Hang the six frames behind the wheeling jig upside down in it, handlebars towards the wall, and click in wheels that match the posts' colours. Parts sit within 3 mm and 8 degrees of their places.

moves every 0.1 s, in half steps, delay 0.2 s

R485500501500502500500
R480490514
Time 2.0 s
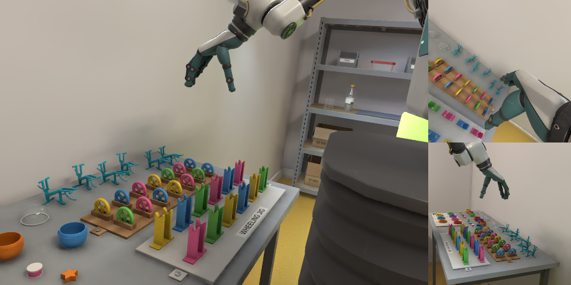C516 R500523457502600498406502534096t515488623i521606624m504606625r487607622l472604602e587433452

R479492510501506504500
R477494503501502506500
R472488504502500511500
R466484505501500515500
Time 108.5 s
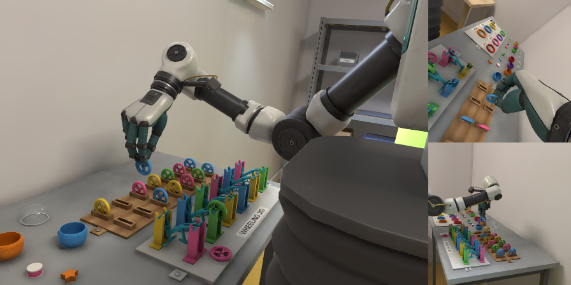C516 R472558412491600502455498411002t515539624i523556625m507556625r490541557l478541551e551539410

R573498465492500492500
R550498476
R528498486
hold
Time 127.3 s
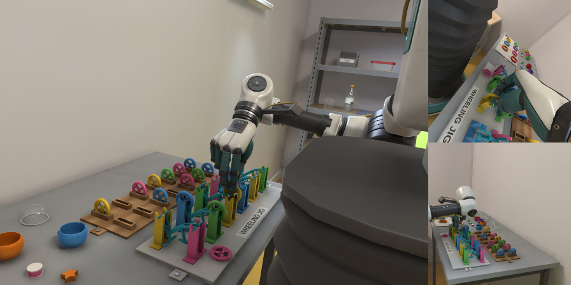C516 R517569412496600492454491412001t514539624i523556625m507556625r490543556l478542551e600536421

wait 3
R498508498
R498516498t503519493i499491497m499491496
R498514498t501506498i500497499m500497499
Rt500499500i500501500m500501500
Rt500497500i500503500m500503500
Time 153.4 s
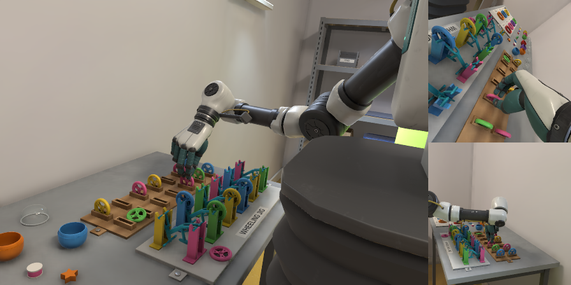C516 R491581452488599506455500411006t515536625i524558625m507558625r490541566l478539559e566531427

Rt501512495i499496498m499496497r500500498l500500499
Rt502519492i498494497m499493496r500500497l501500497
Ri498491497m499491496
Rm499491496r500500497
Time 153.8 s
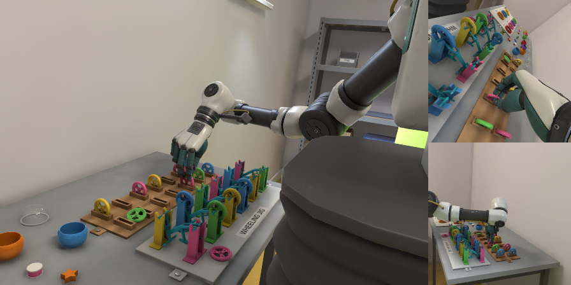C516 R491581452488599506455500411004t515537625i524556625m507556626r490541566l478539559e566531427

Rr500500497l500500498
Rl500500498
Rr500500497l500501498
R501482496
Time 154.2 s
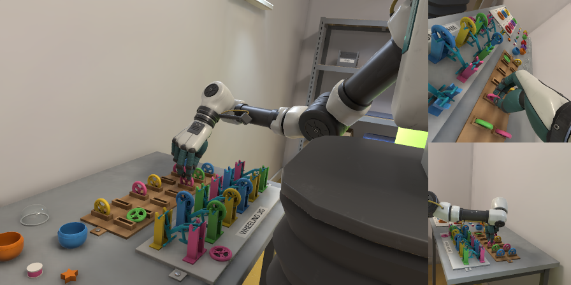C516 R491581452488599506455500411002t515539624i524556625m506556625r490541562l479540556e566532427

R501454496r499500497l500501498
R503426497
R505410495
R518412484498500498500r500501498l500501498
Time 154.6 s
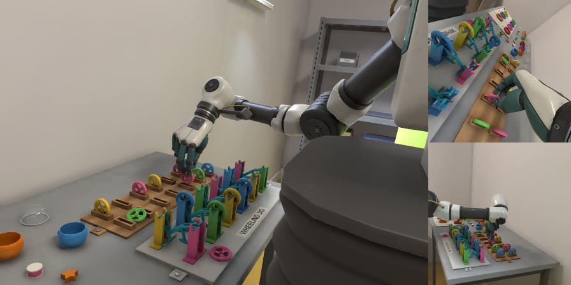C516 R491576452488599506455500411002t515539624i524556625m506556625r490540559l479541553e567531427

R538424467493500494500
R558446451490500492500
R570470442486500489500r500502499
R566490443486498489500
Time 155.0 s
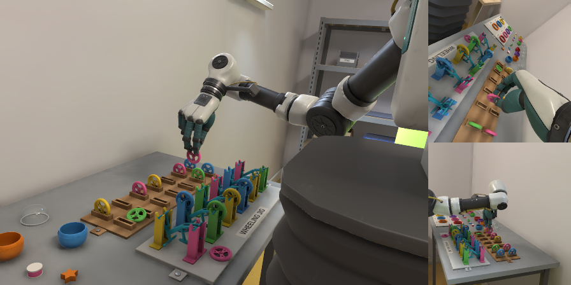C516 R496561448490599504455499411002t515539624i524556625m506556625r490541556l478542551e571529430

R554498453488500491500
R536498467493500494500
R520498482497500497500
R508498492
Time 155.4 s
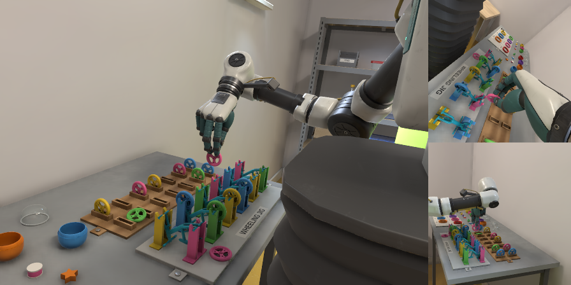C516 R508559438496600496455495411002t515539624i524556625m506556625r490543556l478542551e583530431

R503498495498500498500
hold
hold
hold
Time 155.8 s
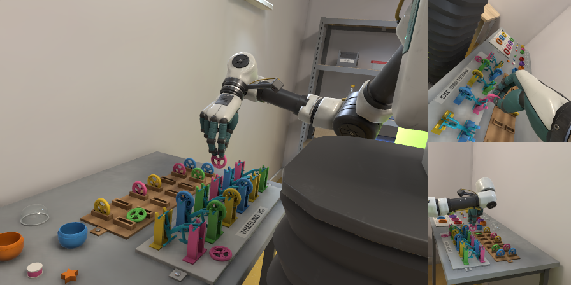C516 R510559436497600495455494411002t515539624i524556625m506556625r490543556l478542551e586530430

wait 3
R498496500i498491496
hold
hold
R501498496
hold
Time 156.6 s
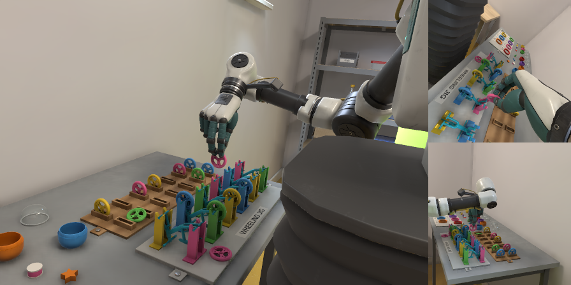C516 R510559437497600495455494411002t515539624i524556625m506556625r490543556l478542551e585530430

R500508498500498502500t502520492i498489496m500490495
R502528500500496502500
R502540500500496500500
R502538498
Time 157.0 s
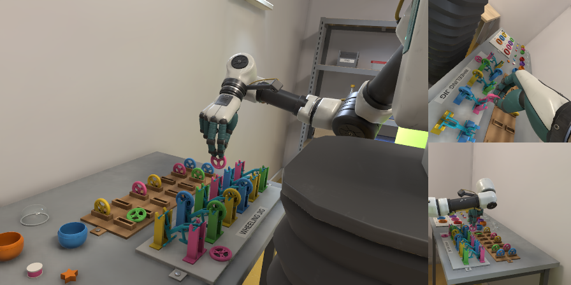C516 R510560437497600494456494411002t515539624i524556625m506556625r490543556l478542551e585530430

R500530498502498500500
R500532498t503521491
R500530498
R500526498
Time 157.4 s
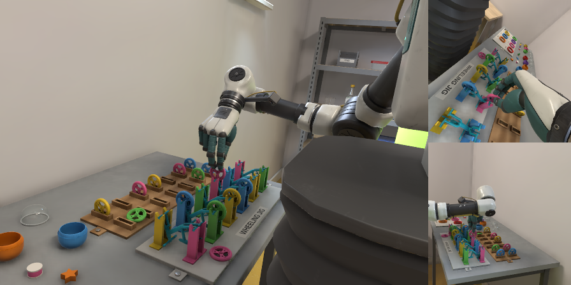C516 R510568437497600495457494410002t515539624i524556625m507556625r490543556l478542551e585532428

R500520498500500500500
R500522498
R500524498
hold
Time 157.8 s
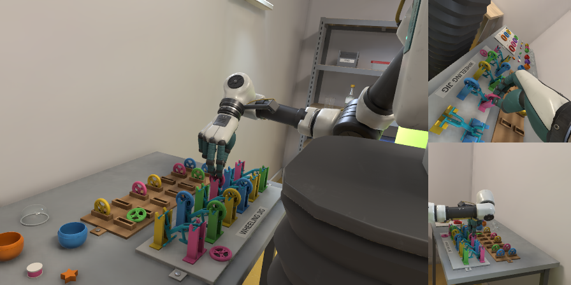C516 R510572437496600495458494410001t515539624i524555625m507556625r490543556l478542551e585534427

R500516498
R500504498
R500492498
R500480498
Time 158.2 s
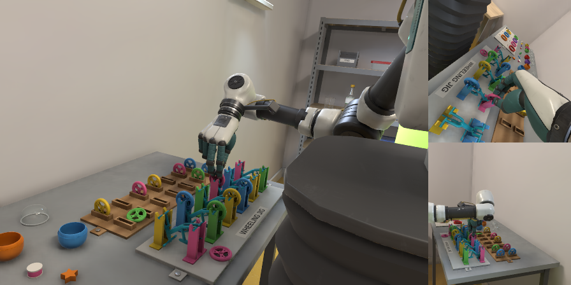C516 R510572437496600495458494410001t515539624i524555625m507555624r490543556l478542551e585534427

R500476498
hold
hold
hold
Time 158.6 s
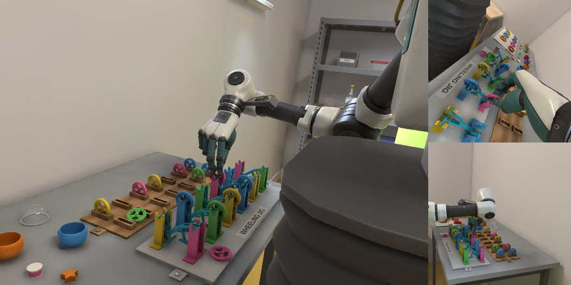C516 R510569437497600495457494410001t515539624i524556625m507556625r490543556l478542551e585533427

hold
R500496498
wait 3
R500508498
R500518498t502516494i498493497m499492496
R498516498t501506498i499498499m500497499
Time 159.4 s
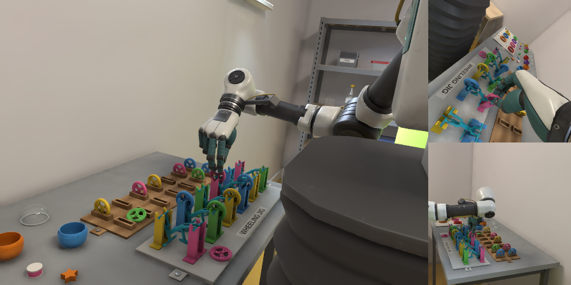C516 R510569437497600495457494410001t515539624i524556625m507556625r490543556l478542551e585533428

Rt500499500i500501500m500501500
Rt500497500i500503500m500503500
Rt500495500i500505500m500505500
Rt500494500i500506500m500506500r500498504l500498504
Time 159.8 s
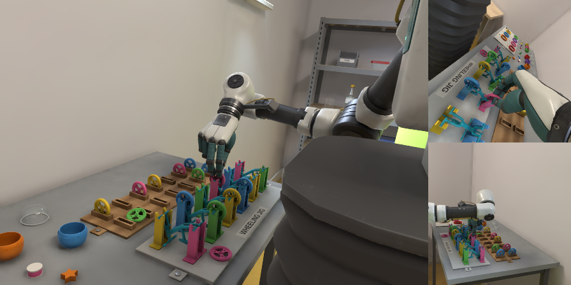C516 R510572437497600495457494410004t515538624i524557625m507556625r490543556l478542551e585533427

Ri500504500r500499504l500499503
Rm499502500r500498507l501498506
Rl501500503
Rr500500504l500500503
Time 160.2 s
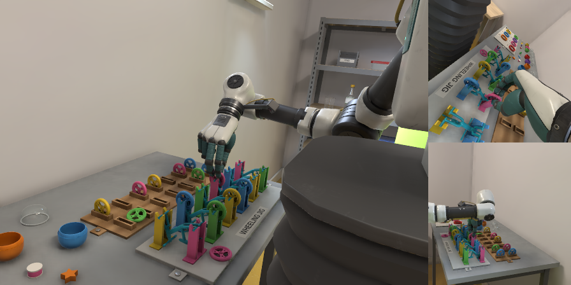C516 R510572437497600495457494410015t515532624i524562625m507563625r490541559l478540554e585534427

Rr500500502l500500502
Rr500500502
hold
Rr500500502l500500501
R496482499r500500501
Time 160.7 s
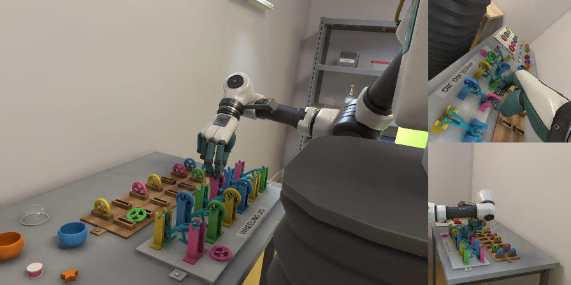C516 R510572437497600495457494410017t515531624i524563625m506563625r490541564l478540558e585534427

R487456501
R462448506503500503500l501499501
R430470511507502506500
R404498516508502508500
R395516520508502508500
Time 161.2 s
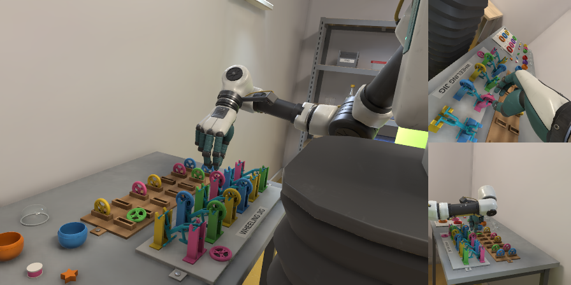C516 R507566438496600496457494410017t515531624i524563625m506563625r490540566l478539559e581532428

R395522520508502508500
R397524520508504508500
R408522516509502506500
R426518512509502506500
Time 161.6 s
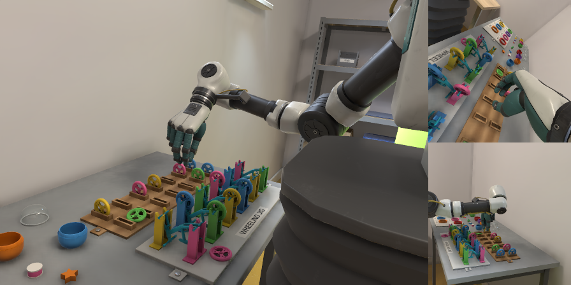C516 R490567441492600500457497410017t515531624i524563625m506563625r490540566l479539560e563532425

R451510508
R474504505
R491498502503500503500
R498498498
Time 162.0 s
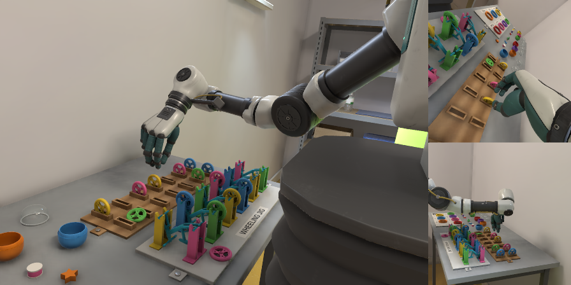C516 R472572445488599505455499411017t515531624i524563625m506563625r490540566l479539560e549527424

hold
hold
hold
hold
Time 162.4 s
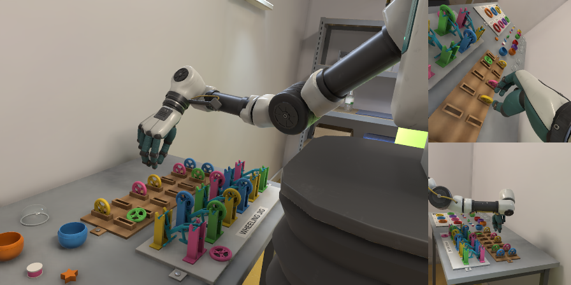C516 R470573446487599506455500411017t515531624i524563625m506563625r490540566l479539560e548527424

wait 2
R503512497
R503528497t500504500i500496500m500495500
R503540495
R501536496500502500500
R501522496t500503500i500496500m500495500
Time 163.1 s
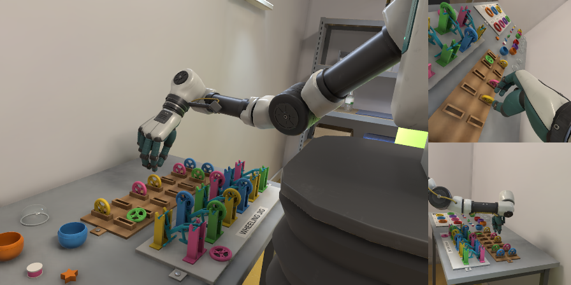C516 R471574446487599506455500411017t515531624i524563625m506563625r490540566l479539560e548527423

R500506498t500503500i500496500m500495500
Rt500503500i500496500m500495500
Rt500499500i500496500m501500500
Rt500501500i500498500m500499500
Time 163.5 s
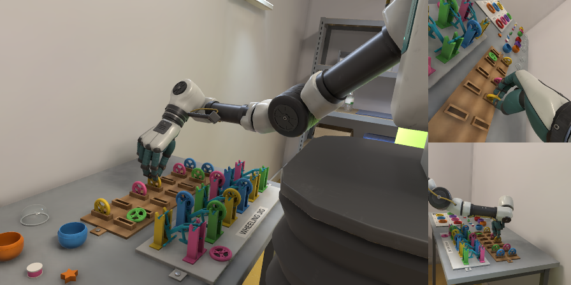C516 R471581445488599506455500411006t515536624i524557625m506556625r490540566l479539560e548528422

Rt501508498i499498499m500496498r500500499l500501499
Rt502516495i498496498m499493497r500500497l500500497
Rt502520493i498493497m499491495l501500497
Rt502518493m499491495r500500497l501500497
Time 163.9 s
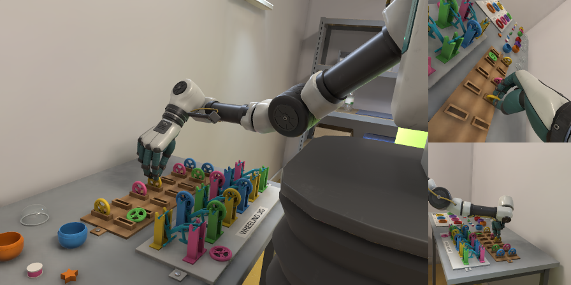C516 R471581445488599506455500411004t515535625i524555625m507555626r490540566l479539560e548528422

Ri498491496m499490495r500500497l501501497
Rr500500497
R500480498r500500497l500500498
R500448498i499492497r500500497l500500498
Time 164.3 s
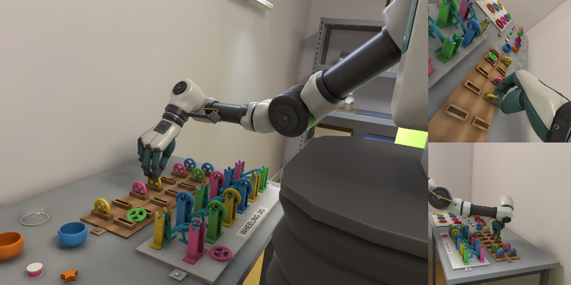C516 R471581445488599506455500411002t515538624i523555625m506555625r490540562l479539556e548528422

R504418499
R513400497t501517494r500501497l500501498
R538406496498500498500
R570428497495500497500
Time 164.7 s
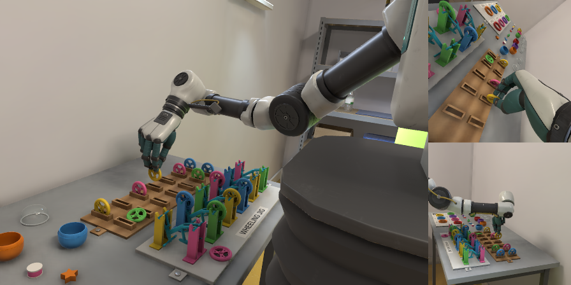C516 R471575445488599506454500411002t515538624i523555625m506554625r491540559l479540553e549527423

R597460497493498494500r499501499l500501499
R611482498493498494500
R613494499493500494500
R615498499493500494500r500502499
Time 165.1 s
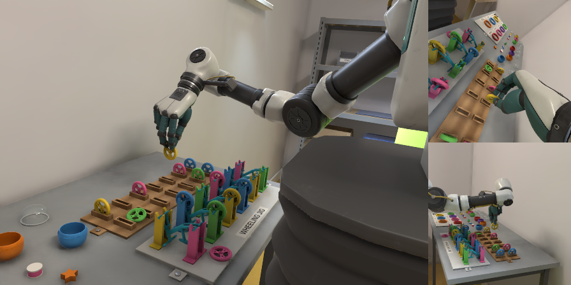C516 R482559445489599504455499411002t515538624i524555625m506554625r490541557l479541552e559528428

R613498499493500494500
R612498496493500494500
R612498496493500494500
R613498499493500494500
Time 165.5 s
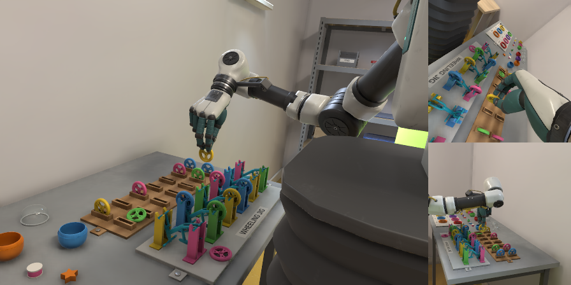C516 R505559445492600500455497411002t515538624i524555625m506554625r490543556l478541551e581528432

R603496498495498495500
R586496499495498495500
R558496499
R529498498
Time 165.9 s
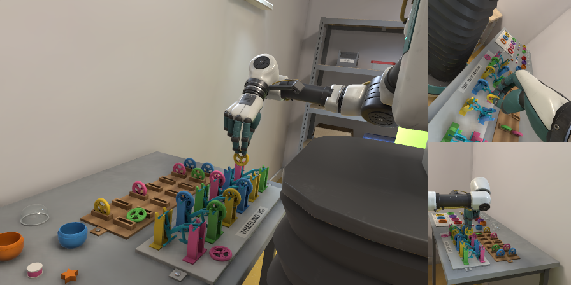C516 R526559445496600496455495411002t515538624i524555625m506554625r490543556l478541551e604517436

R509498498
R502498498
hold
hold
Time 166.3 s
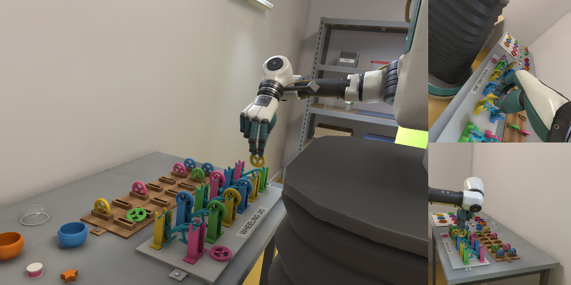C516 R534559445497600495455494411002t515538624i524555625m506554625r490543556l478541551e612508439

hold
hold
hold
R498498498
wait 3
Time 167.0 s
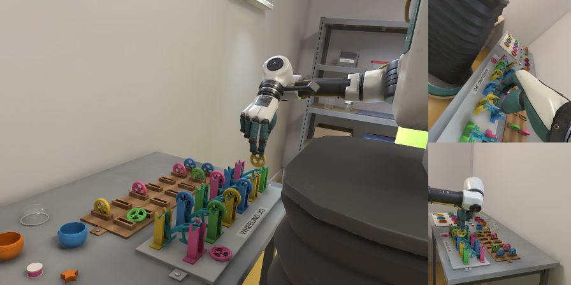C516 R534559445497600495455494411002t515538624i524555625m506554625r490543556l478541551e612508439

R498518500500498500500t501520492i498490496m500489495
R496536501498494500500t501521492
R496542499t501521491
R496534499
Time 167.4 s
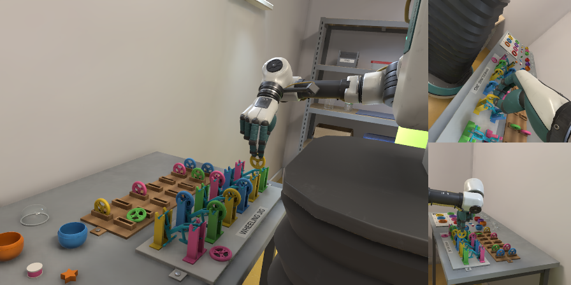C516 R534561445497600494456494410002t515538624i524555625m507554625r490543556l478541551e612509438

R498532498
R498532498m497488493
R500530498
R500524498
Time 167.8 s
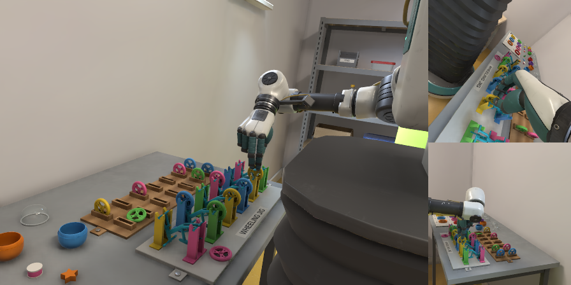C516 R534569445497600493458493410001t515538624i524555625m508555626r490543556l478541551e608517435

R500520500
R500526500502500498500
R500526500t503521492m500489495
R500524500
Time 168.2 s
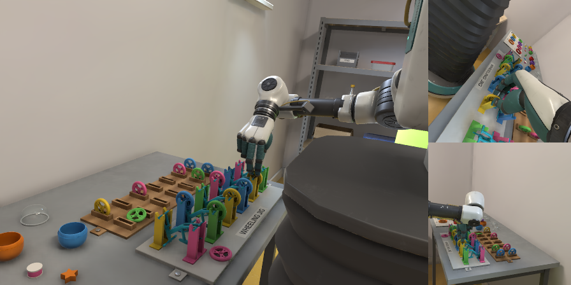C516 R534572445497600493458493410001t515538623i524555625m506554625r490543556l478541551e607520433

R500512500
R500500500
R500486500
R500478500
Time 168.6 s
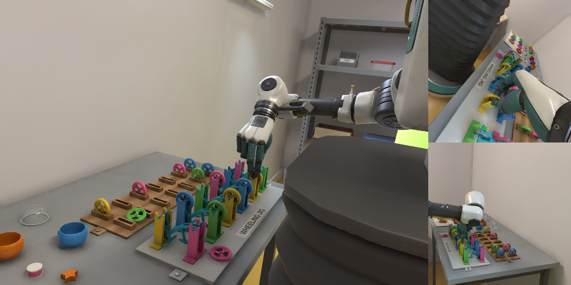C516 R534572445497600494458494410001t516538624i524555625m508554625r490543556l478541551e607520433

R498478498
hold
R499492496
hold
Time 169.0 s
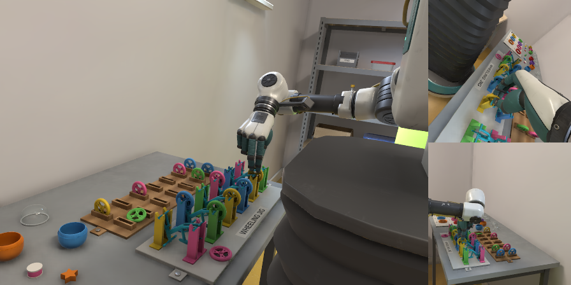C516 R534569445498600494458494410001t516538624i524555625m508554625r490543556l478541551e608518435

hold
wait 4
R500508498
R500518498t501516494i498492497m498491495
R499516496t500506498i499497499m499497498
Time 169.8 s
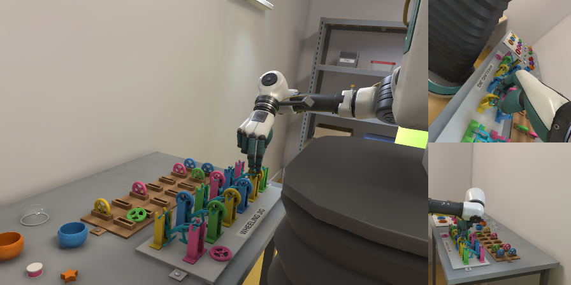C516 R534569445498600494458494410001t516538624i524555625m508554625r490543556l478541551e608518435

R498506498t500499500i500501500m500501500
Rt500497500i500503500m501503500
Rt500495500i500505500m501505500
Rt500493500i500507500m500509500r500498504l500500503
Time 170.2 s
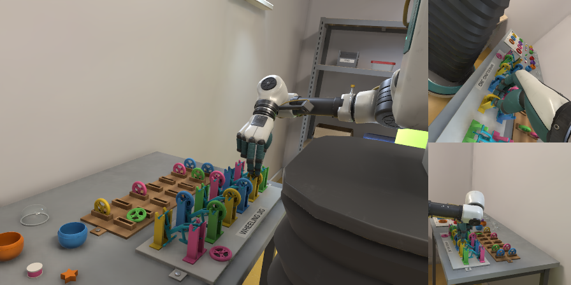C516 R534571445498600494458494410003t516537624i524556625m507555625r490543556l478541551e608519434

Rt500496500i500505500m499506500r500499503l500499503
Ri500502500r500498507l501498506
Rm499500500r500499504
Rr500500504l500500503
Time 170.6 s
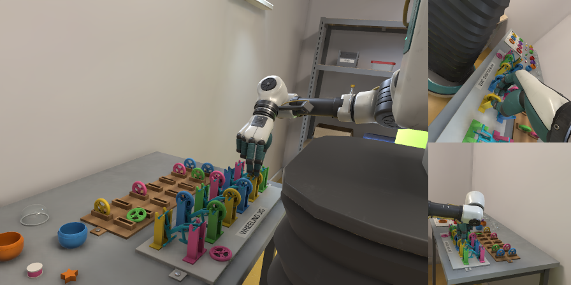C516 R534572445498600494458494410017t516531624i524563625m508563625r490542558l478541553e608520434

Rr500500502l500500502
Rt499500500r500500502l500500502
hold
Rr500500502
R495482505502500502500r500499501
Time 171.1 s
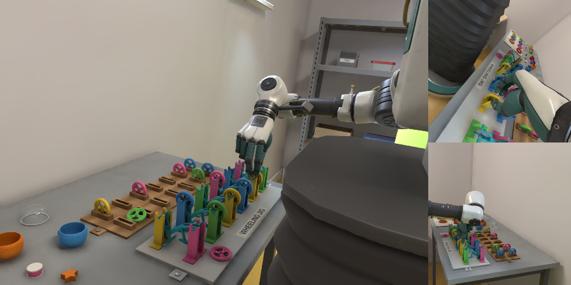C516 R534572445498600494458494410017t515531624i524563625m507563625r490541564l479539559e608520434

R484456515503500505500r500499501
R465450535506500510500
R446468560509502514500
R432492577513504517500
R428504584516504520500
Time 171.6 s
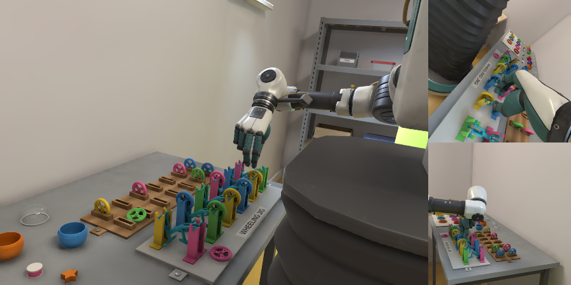C516 R531566449495600496458494409017t515531624i524563625m507563625r490540566l479539559e606518436

R428514582516502520500
R429526580516502520500
R435532570515502518500
R451532557513504513500
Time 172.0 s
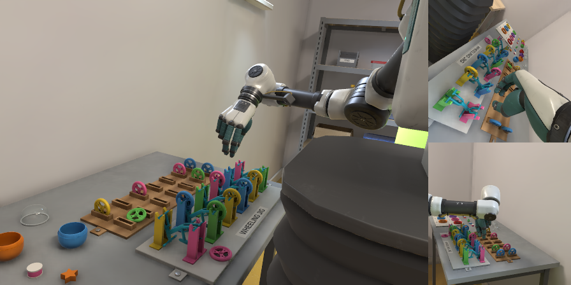C516 R517566465482598505456497410017t515531624i524563625m507563625r490540566l479539559e591522437

R467524538508502508500
R484514519505502505500
R495502505503500503500
R500498500
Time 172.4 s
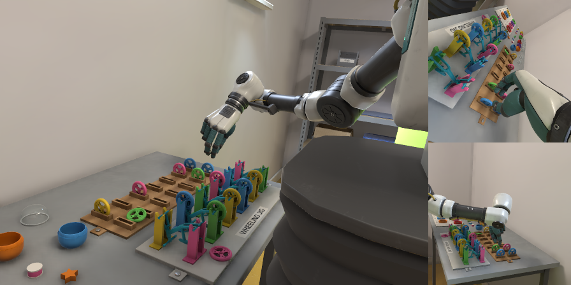C516 R506572477473596512455499411017t515531624i524563625m507563625r490540566l479539559e577522437

hold
hold
hold
hold
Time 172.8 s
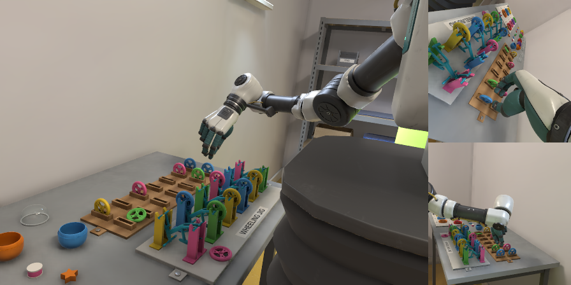C516 R505573478472595513455500411017t515531624i524563625m507563625r490540566l479539559e575521437

hold
R503496497
hold
R503494497
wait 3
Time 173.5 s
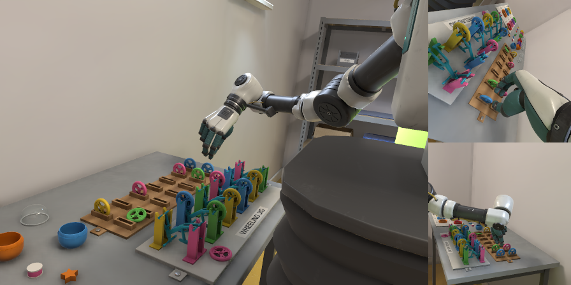C516 R505573478472595514455500411017t515531624i524563625m507563625r490540566l479540559e576522437

R501512496
R501530496t500504500i500496500m499495500
R501540496
R500536498i500495500m500495500
R500522498t500503500i500495500m500495500
